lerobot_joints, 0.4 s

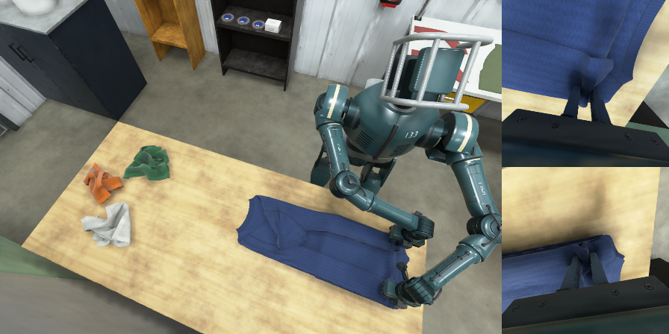R joints 78 -22 -100 62 -97 79 -94, 368 203 859, 1 2 -100, 0 100 2, 20. L joints 78 29 -91 66 81 -76 37, 586 196 862, 7 -1 -100, 1 100 0, 20. Torso joints 408. Base. Camera 761 -262 1936, -43 -18 -88, -34 94 -3
{"right_j1.pos": 78.3, "right_j2.pos": -22.1, "right_j3.pos": -100.3, "right_j4.pos": 62.0, "right_j5.pos": -97.5, "right_j6.pos": 78.5, "right_j7.pos": -94.2, "right_grip.pos": 18, "left_j1.pos": 78.2, "left_j2.pos": 28.8, "left_j3.pos": -91.1, "left_j4.pos": 65.8, "left_j5.pos": 80.9, "left_j6.pos": -76.2, "left_j7.pos": 37.4, "left_grip.pos": 18, "t1.pos": 408.2, "forward.pos": 0.0, "left.pos": 0.0, "turn_left.pos": 0.0}

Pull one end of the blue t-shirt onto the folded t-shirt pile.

{"right_j1.pos": 77.7, "right_j2.pos": -21.5, "right_j3.pos": -99.7, "right_j4.pos": 62.5, "right_j5.pos": -98.0, "right_j6.pos": 76.2, "right_j7.pos": -94.3, "right_grip.pos": 37, "left_j1.pos": 78.0, "left_j2.pos": 29.8, "left_j3.pos": -90.8, "left_j4.pos": 65.7, "left_j5.pos": 80.9, "left_j6.pos": -76.0, "left_j7.pos": 36.3, "left_grip.pos": 38, "t1.pos": 408.2, "forward.pos": 0.0, "left.pos": 0.0, "turn_left.pos": 0.0}
